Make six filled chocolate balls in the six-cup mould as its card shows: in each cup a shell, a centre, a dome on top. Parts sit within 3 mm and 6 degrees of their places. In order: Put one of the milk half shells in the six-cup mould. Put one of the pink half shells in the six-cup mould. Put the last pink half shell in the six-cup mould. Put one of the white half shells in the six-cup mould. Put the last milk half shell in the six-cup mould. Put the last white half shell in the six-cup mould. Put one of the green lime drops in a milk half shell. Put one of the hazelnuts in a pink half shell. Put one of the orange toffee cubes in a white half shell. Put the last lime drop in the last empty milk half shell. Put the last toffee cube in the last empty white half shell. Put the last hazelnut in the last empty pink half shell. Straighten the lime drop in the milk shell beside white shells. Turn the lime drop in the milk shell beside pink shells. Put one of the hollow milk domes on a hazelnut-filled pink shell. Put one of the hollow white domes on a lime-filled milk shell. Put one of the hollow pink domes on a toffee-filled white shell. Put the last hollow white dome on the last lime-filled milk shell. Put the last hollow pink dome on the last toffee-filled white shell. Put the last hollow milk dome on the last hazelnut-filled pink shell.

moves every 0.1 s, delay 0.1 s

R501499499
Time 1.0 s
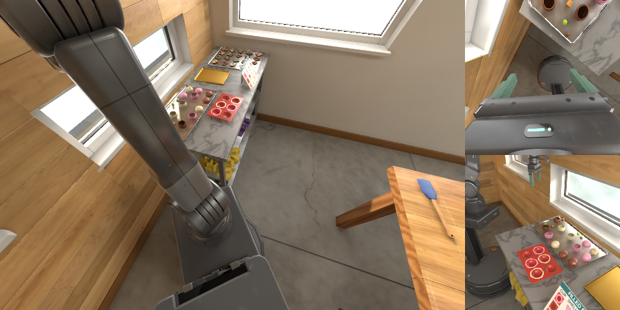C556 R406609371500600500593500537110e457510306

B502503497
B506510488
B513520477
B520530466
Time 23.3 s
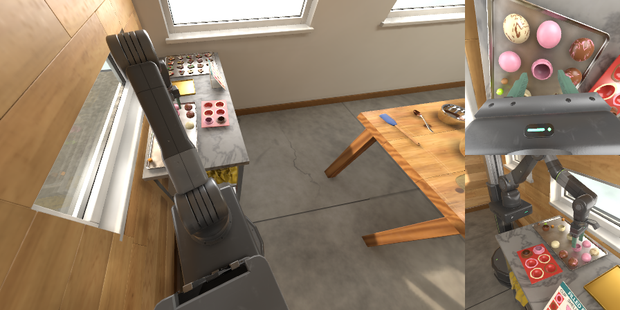C556 R417661438500600500586500551062e439552363

R500509499
R500512499
R500512499
R500510499
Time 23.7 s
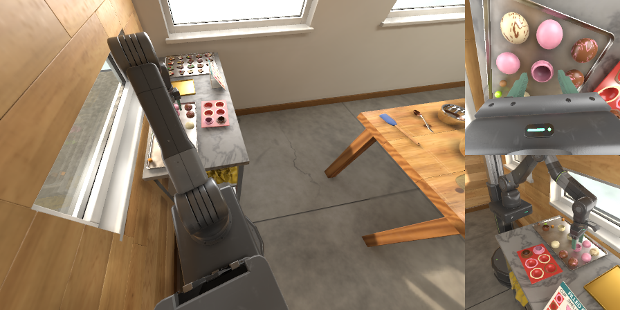C556 R417664438500600500586500551062e439554364

R501506499
hold
hold
hold
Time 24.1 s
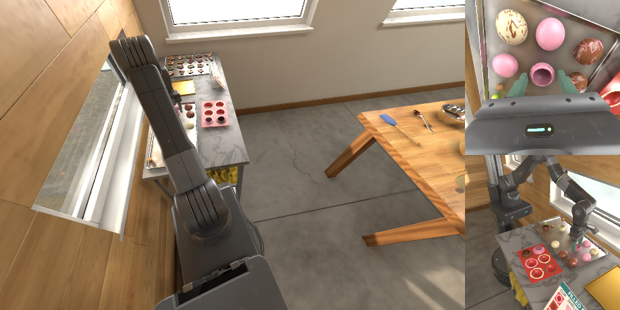C556 R417667438500600500586500551062e438555365

R500499499500500500484
hold
hold
hold
hold
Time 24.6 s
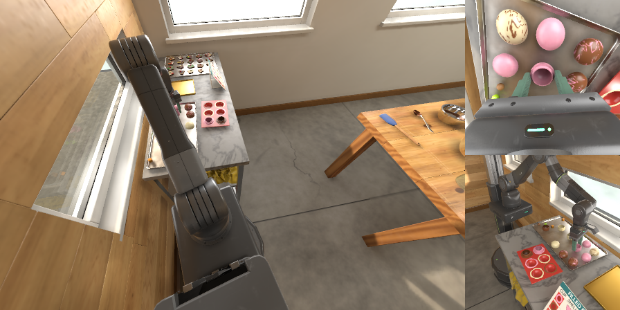C556 R417667438500600500586500551049e438555364

hold
R500496500
R500490500
R504480499
R509470499
R522469501
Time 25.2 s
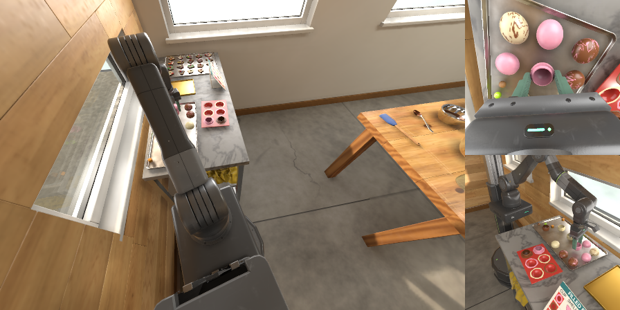C556 R418663438500600500586500551049e439553363

R539477503
R550488503
R553495503
R554498503
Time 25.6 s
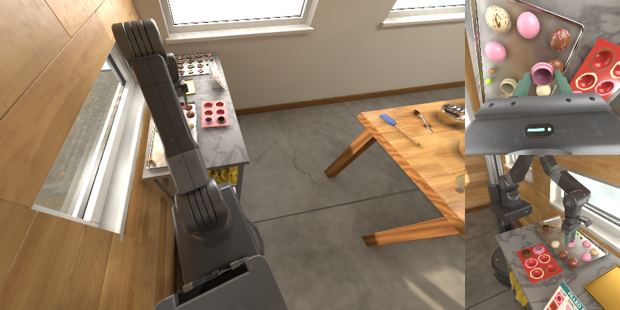C556 R433653439500600500586501551049e448546362

R554499504
R554499503
R554499503
R553500503
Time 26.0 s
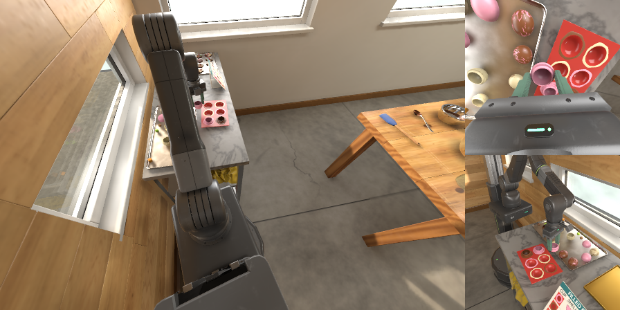C556 R456653441500600499586501551049e460543363

R550501503
R544504503
R535508502
R523510501
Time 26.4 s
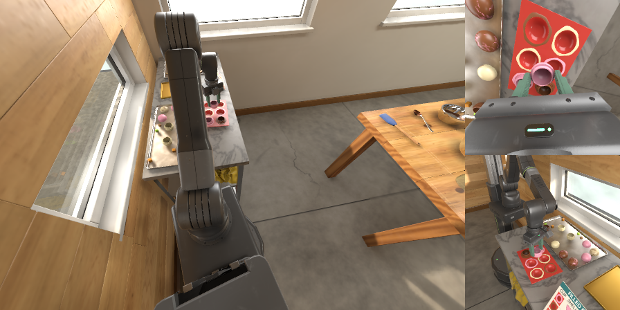C556 R478654442499600499586501551049e471543366

R511510500
R502508499
hold
R499500498501500500500
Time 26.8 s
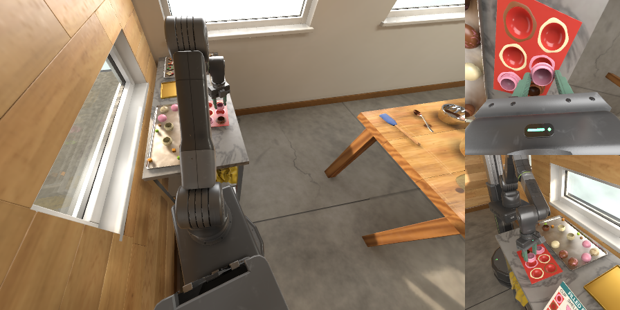C556 R485659443500600499586500551049e474546368

hold
R500498499
hold
hold
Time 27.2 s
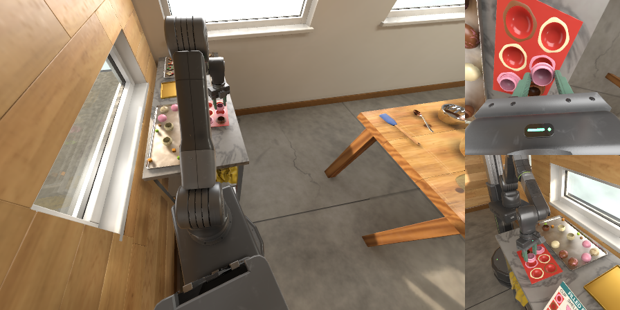C556 R485659443500600500586500551049e474546368

R499499499
hold
R499498499
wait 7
R499500499
hold
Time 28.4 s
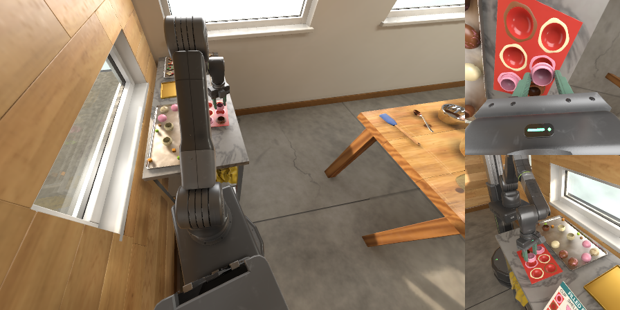C556 R484659443500600500586500551049e474545368

hold
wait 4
R500503498
R501508498
R501512499
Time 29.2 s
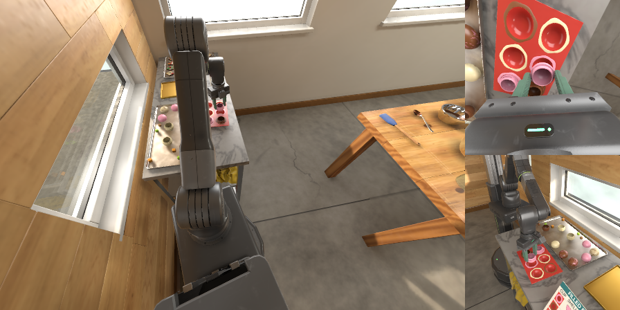C556 R484659443500600500586500551049e474546368

R500514499
R499512499
R500509499
R500507499
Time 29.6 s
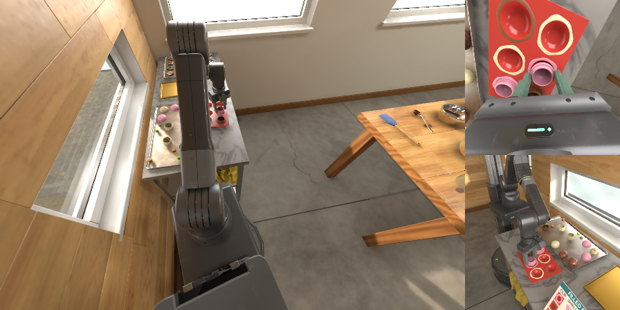C556 R484665443500600500586500551049e474549370

R500505499
R499502498
hold
hold
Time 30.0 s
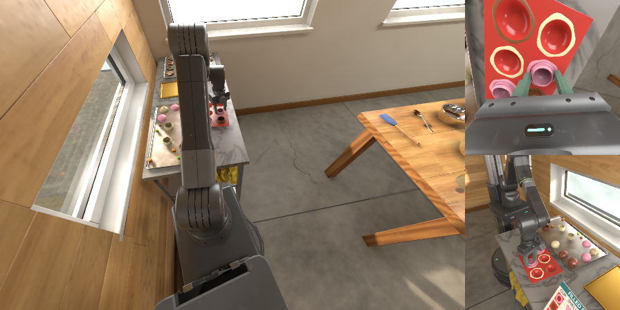C556 R484668443500600500586500551049e474550371

R500499499
R500499499500500500513
hold
hold
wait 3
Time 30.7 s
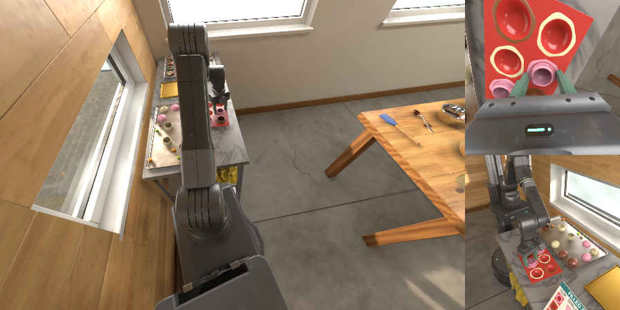C556 R484668443500600500586500551062e474550371

R500498499
R500493499
R499486499
R493477496
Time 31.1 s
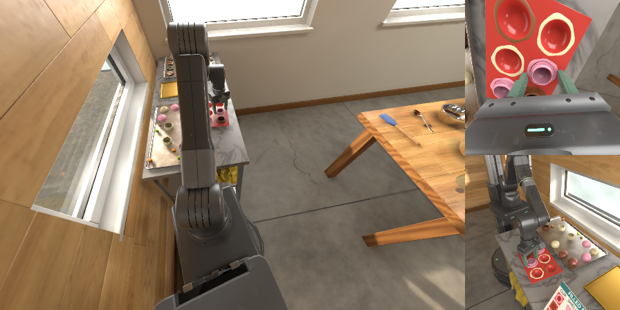C556 R485666442500600500586500551062e474549371

R485471493
R471476487
R459486481
R453493478
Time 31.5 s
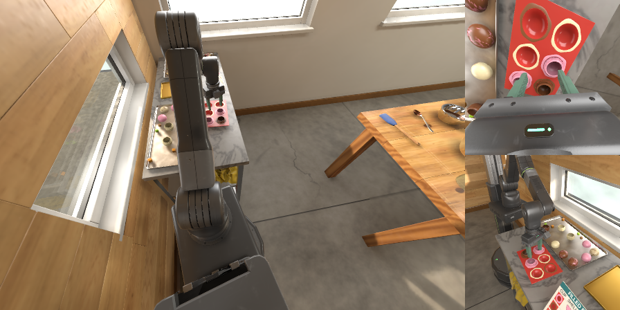C556 R475656439500600500586500551062e471543365

R452497478
R452499478
R452499478
R452499478
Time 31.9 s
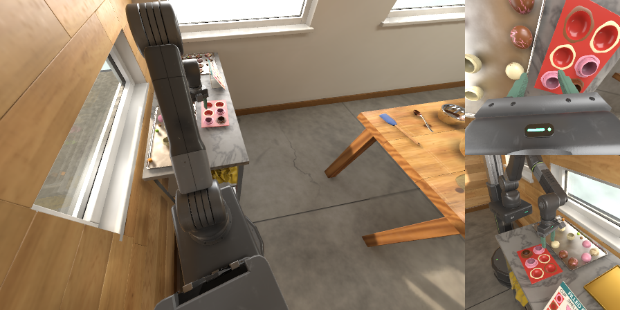C556 R454655429500600500586500551062e460538358

R452499477
R452500478
R453500478
R455500479
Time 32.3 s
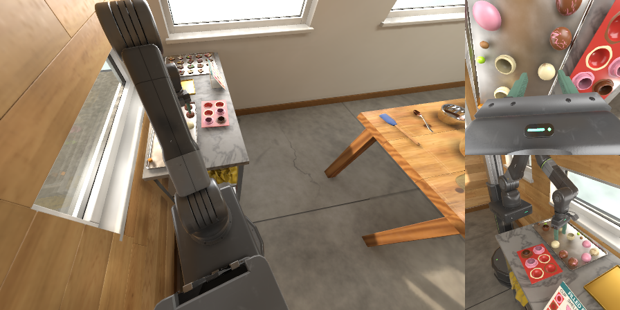C556 R433655420500600500586500551062e450535352

R458502480
R465506484
R474509488
R486510493
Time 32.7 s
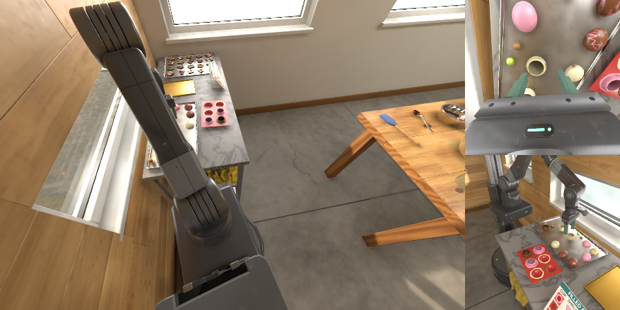C556 R416657412500600500586500551062e440536348

R496509497
R500505499
R501501499
hold
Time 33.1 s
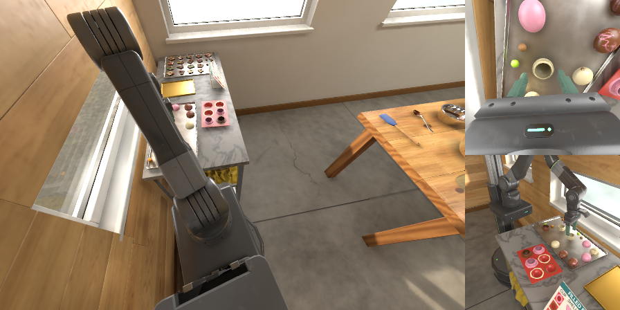C556 R413661411500600500586500551062e437538348

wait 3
R501500500
R502500500
hold
hold
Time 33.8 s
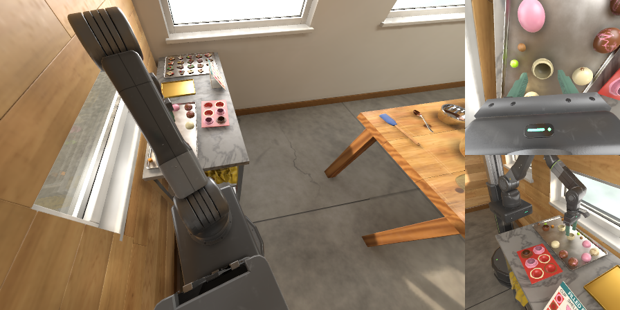C556 R414661411500600500586500551062e437538348

hold
R501504500
R501509501
R501512501
R500513500
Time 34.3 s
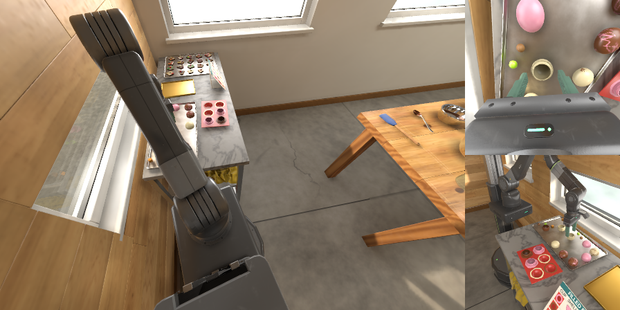C556 R414663412500600500586500551062e437539349

R500509500
R501505499
R501502499
hold
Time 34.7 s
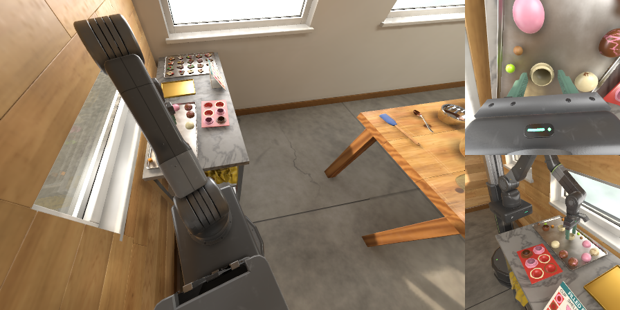C556 R414667412500600500586500551062e436542351

hold
hold
R501499499500500500484
hold
hold
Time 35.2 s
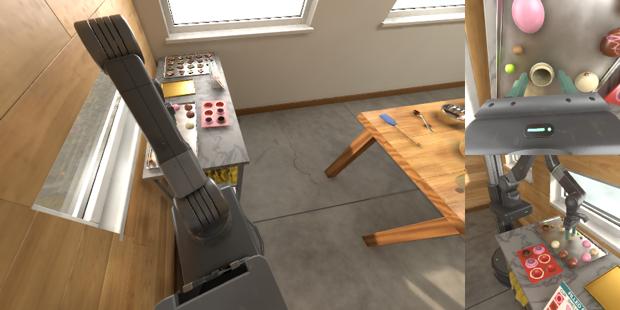C556 R414668412500600500586500551059e436542351

hold
R500496500
R500491500
R502482500
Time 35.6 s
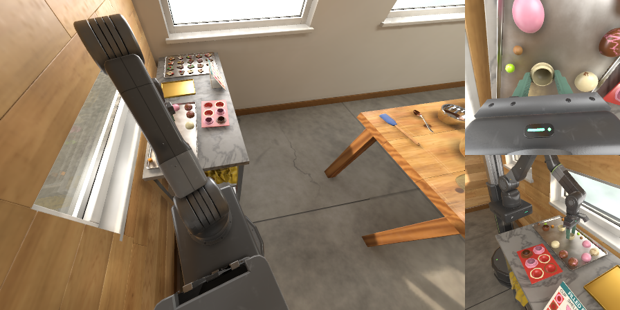C556 R414667412500600500586500551049e436542351

R505472501
R515470507
R529477515
R539485522
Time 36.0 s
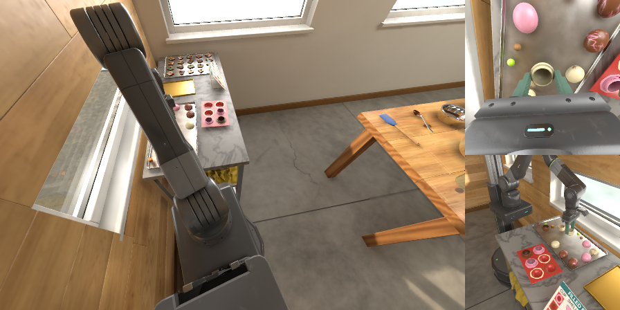C556 R418656414500600500586500552049e440536348

R544493524
R545498523
R545499523
R544499524
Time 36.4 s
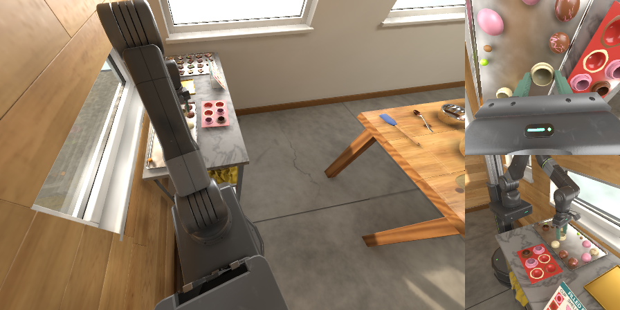C556 R437653425500600500586500551049e450536353

R544500524
R543500522
R540501521
R534505518
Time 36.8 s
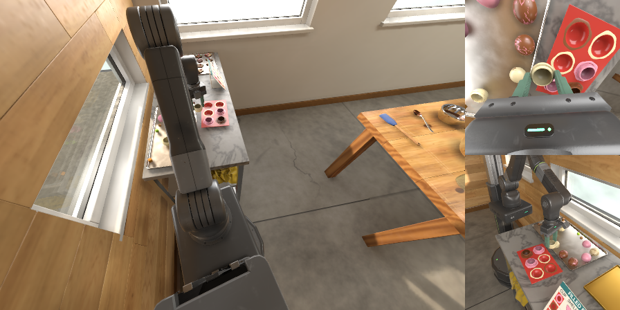C556 R456653435500600500586500551049e459539360

R527509514
R518510509
R508509504
R502507500
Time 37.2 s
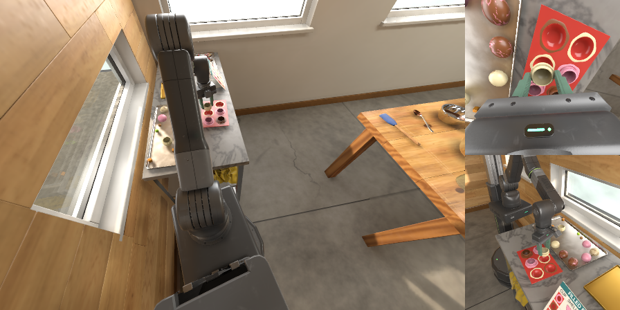C556 R467657441500600500586500551049e465544365

hold
hold
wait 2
R499499499
R498499498
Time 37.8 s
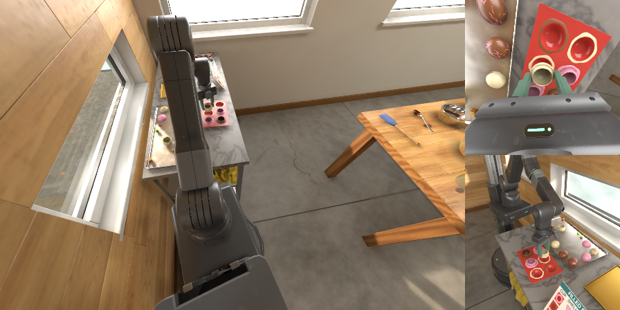C556 R467659441500600500586500551049e465545366

hold
hold
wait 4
R501503499
R501508499
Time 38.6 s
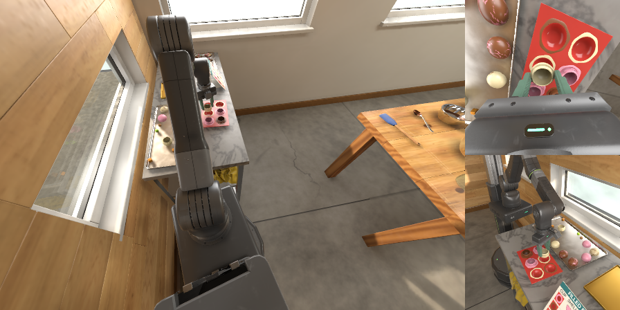C556 R466659441500600500586500551049e465545366

R501512499
R500513499
R500512499
R500510499
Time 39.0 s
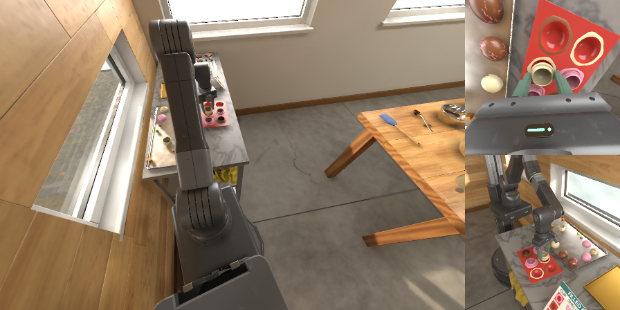C556 R467665441500600500586500551049e465547368

R500507499
R500505499
hold
hold
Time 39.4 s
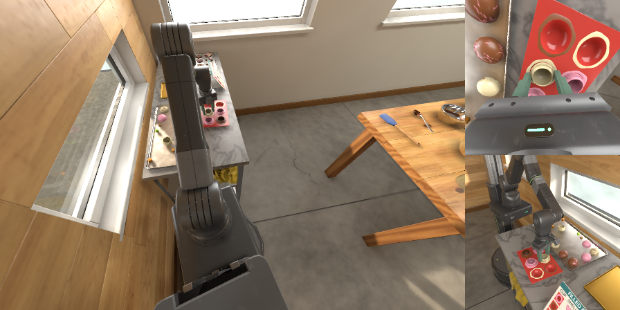C556 R467668441500600500586500551049e464549370

hold
R500499499500500500514
hold
hold
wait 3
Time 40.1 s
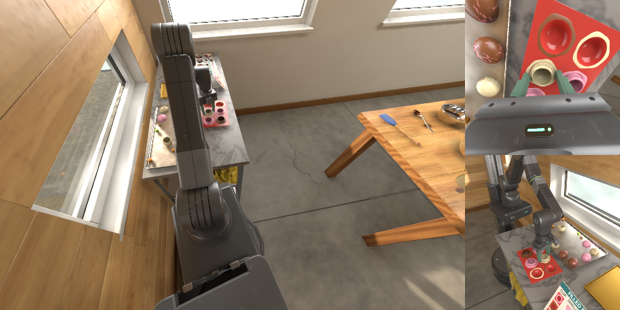C556 R467668441500600500586500551063e464549370

R499496499
R499489499
R498480495
R496472488
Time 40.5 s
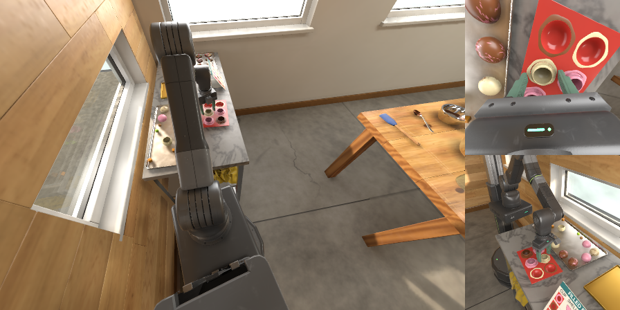C556 R466666441500600500586500551063e464548369

R491472475
R485482460
R480491451
R479496449
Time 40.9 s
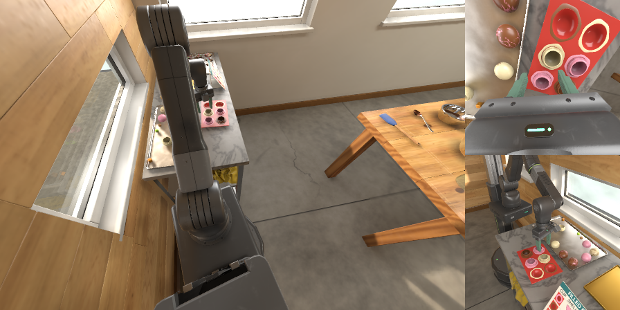C556 R462656430500600500586500551063e463537359

R480498449
R480500449
R480500449
R480499449
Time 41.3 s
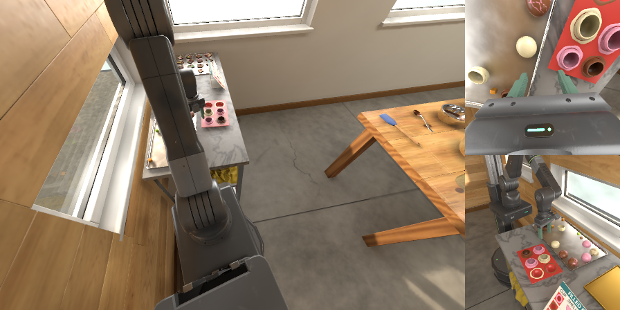C556 R454655408500600500586500551063e459527346

R481499449
R481501451
R483504457
R487508465
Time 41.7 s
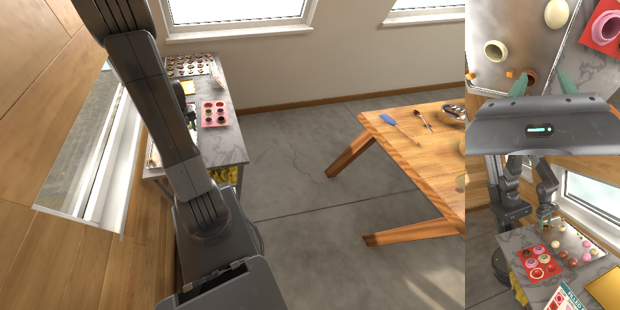C556 R445655386500600501586500551063e455521334

R492510477
R496510489
R499508496
hold
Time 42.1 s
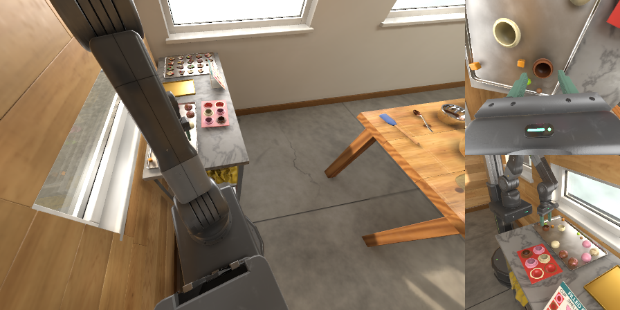C556 R441659376500600500586500552063e451520331

hold
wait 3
R501500500
hold
R501500500
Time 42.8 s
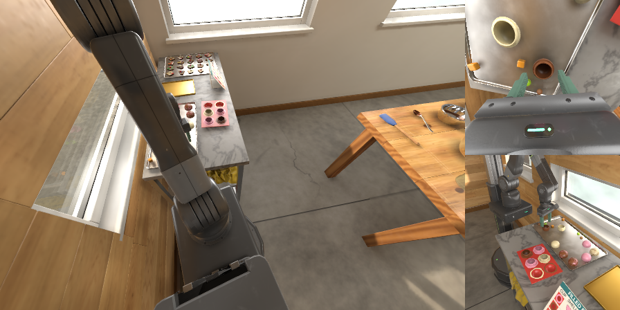C556 R441661376500600500586500551063e450521332

hold
hold
R501504500
R501509500
R501513500
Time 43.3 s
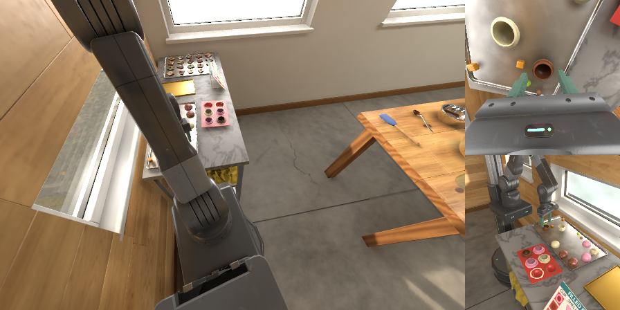C556 R441661376500600500586500551063e450521332

R501513500
R501510500
R501506499
hold
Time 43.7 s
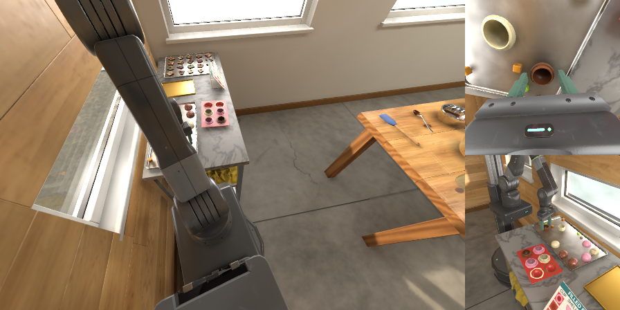C556 R441667376500600500586500551063e448525336

hold
hold
R500499499500500500484
hold
hold
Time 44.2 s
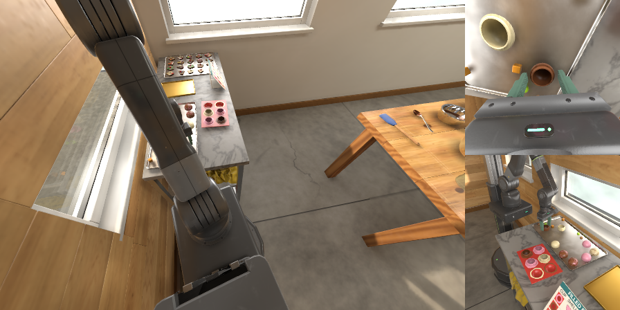C556 R441667376500600500586500551061e447525337

hold
R501496500
R501490500
R501481501
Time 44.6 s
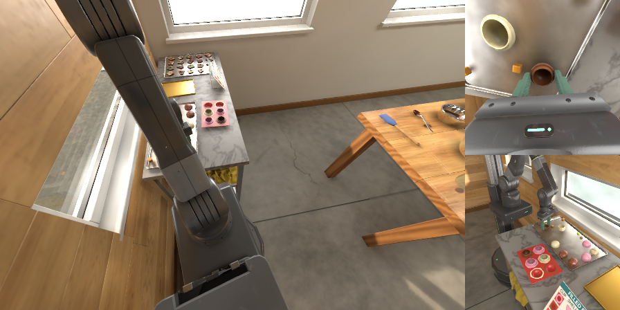C556 R441666376500600500586500551050e448525336

R502472505
R505471516
R510477533
R513486545
